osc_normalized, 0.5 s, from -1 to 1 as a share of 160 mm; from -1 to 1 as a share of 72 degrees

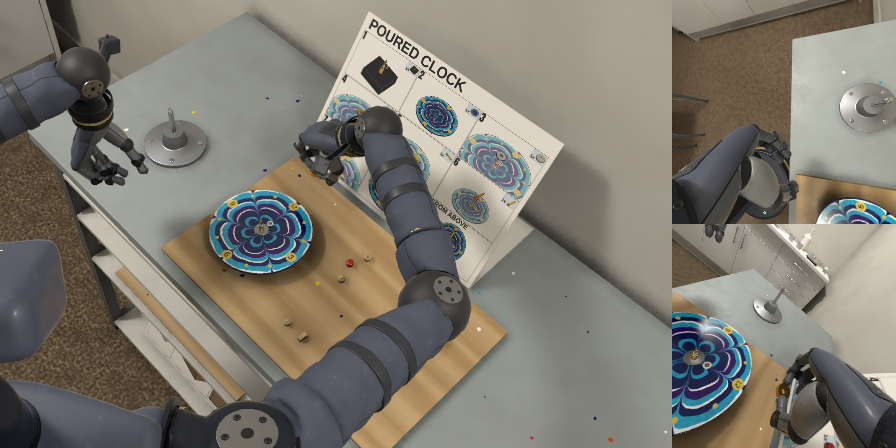R 683 -267 82, 3 3 -100, 69 73 4, 8, tips 18 30 106, 18 62 108, 6 45 63, -10 43 55, -22 42 51. L 598 37 147, -5 -57 -82, -7 -81 58, 32, tips 15 -23 124, 24 -70 125, 6 -70 125, -10 -41 66, -22 -39 60. Base. Camera -191 -281 1112, 60 -2 -80, 5 -100 6

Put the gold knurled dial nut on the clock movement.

[-0.212, 0.179, 0.001, -0.007, 0.001, 0.547, 1.00, 0.000, 0.000, 0.000, 0.000, 0.000, 0.000, 0.000, 0.000, 0.000, 0.000, 0.000, 0.000, 0.000, 0.000, 0.000, 0.000, 0.000, 0.000, 0.000, 0.000, 0.000, 0.33, 0.000, 0.000, 0.000, 0.000, 0.000, 0.000, 0.000, 0.000, 0.000, 0.000, 0.000, 0.000, 0.000, 0.000, 0.000, 0.000, 0.000, 0.000]
